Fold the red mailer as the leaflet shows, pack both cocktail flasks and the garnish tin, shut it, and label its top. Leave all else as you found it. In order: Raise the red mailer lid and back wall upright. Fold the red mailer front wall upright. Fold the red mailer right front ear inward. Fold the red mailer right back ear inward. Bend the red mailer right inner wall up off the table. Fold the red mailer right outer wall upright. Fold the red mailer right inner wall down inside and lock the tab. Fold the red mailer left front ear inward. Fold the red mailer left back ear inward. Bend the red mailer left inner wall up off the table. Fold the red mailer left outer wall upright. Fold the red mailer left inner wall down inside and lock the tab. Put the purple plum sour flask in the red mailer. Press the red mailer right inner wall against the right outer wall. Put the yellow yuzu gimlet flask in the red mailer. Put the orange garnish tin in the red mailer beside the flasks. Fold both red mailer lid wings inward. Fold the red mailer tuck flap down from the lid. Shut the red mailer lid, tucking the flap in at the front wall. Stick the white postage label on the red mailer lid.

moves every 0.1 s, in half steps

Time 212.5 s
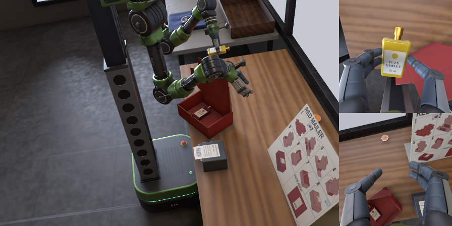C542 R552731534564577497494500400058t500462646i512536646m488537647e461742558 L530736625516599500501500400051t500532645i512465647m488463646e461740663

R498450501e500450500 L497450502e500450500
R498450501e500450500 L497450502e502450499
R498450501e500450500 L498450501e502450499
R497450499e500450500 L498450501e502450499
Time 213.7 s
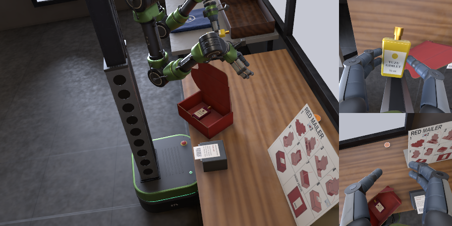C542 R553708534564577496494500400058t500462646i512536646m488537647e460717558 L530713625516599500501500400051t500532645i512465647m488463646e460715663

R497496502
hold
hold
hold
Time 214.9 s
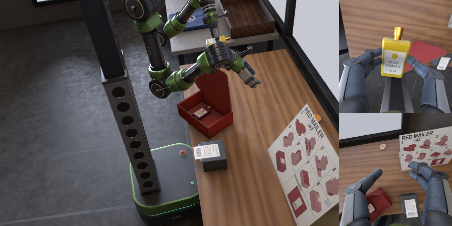C542 R557708515564577501501500400058t500462646i512536646m488537647e463717537 L528713605516599501508500400051t500532645i512465647m488463646e457715641

B490442521
B490443521
B491446520
L498498504 B491451518
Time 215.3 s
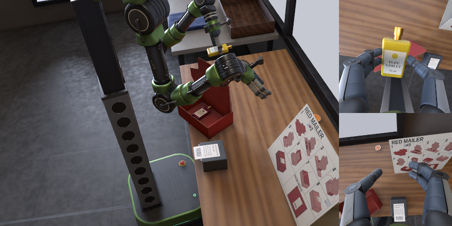C542 R562708500564577504506500400058t500462646i512536646m488537647e468717514 L529713588516599502513500401051t500532645i512465647m488463646e454715618

B492457515
B494465512
B496475509
B497486506
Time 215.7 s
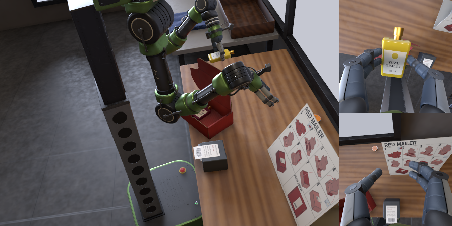C542 R566708488563577507511500401058t500462646i512536646m488537647e471717499 L529713574516599503517501401051t500532645i512465647m488463646e454715603

hold
hold
hold
hold
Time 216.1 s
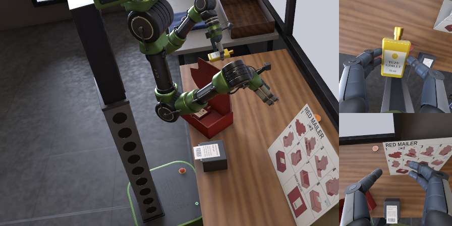C542 R566707490564577507511500401058t500462646i512536646m488537647e471717498 L529713576516599503517500402051t500532645i512465647m488463646e454715602

hold
hold
hold
hold
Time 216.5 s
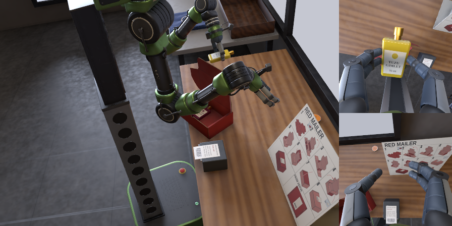C542 R566708489563577507511500401058t500462646i512536646m488537647e471717498 L529713575516599503517500402051t500532645i512465647m488463646e454715601

hold
R481536523498494504500t500503500i500498500m500498500
R467576538496486509500t500505500i500495500m500495500
R455604550495480515500t500505500
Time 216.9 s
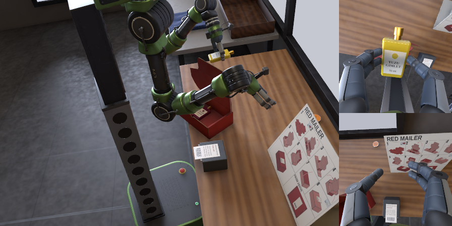C542 R563716493560579509516499401052t500465646i512534646m488534647e467717500 L529713575516599503517500402051t500532645i512465647m488463646e454715601

R453610551495480515500t500505500i500495500m500495500
R452610553495480515500t500502500i500499500m500499500
R454610552495480515500t500506499i500496500m500496500
R454610552495480515500t500502500i500498500m500497500
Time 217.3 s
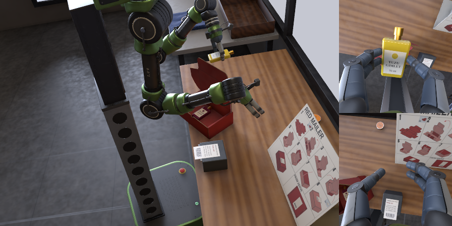C542 R555737502551585513528498404044t500470645i512530647m488531647e455716504 L529713575516599503517500402051t500532645i512465647m488463646e454715601

R454610552495480515500t500506498i500496499m500495499
R454610552495480515500t500499500i500499500m500499500
R454610552494480513500
R452610553495480515500
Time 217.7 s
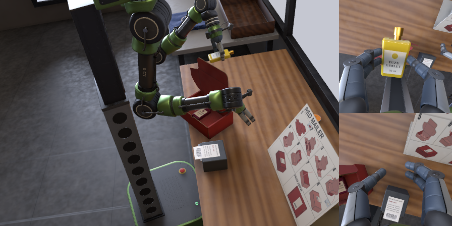C542 R547757512542590516540497408042t500470645i512529646m488529647e447715504 L529713575516599503517500402051t500532645i512465647m488463646e454715601

R452608553495480515500
R447600556495480515500
R442588559495482512500
R432566563494484510500
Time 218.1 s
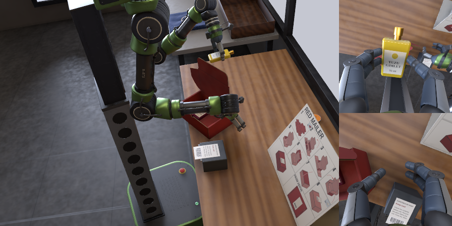C542 R537775522532593517551498414042t500470645i512529646m488529647e443714501 L529713575516599503517500402051t500532645i512465647m488463646e454715601

R426546567496486509500
R419526568498488508500
R417516567500490507500
R417508565499492505500
